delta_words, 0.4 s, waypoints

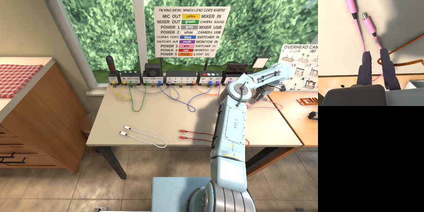R 602 606 590, 0 100 0, -17 0 99, 15. Base. Head 0 49. Camera 1469, 0 75 66, 100 0 0

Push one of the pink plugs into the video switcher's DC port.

R up 22 away 1 tipaway 0 B500500500 E499500
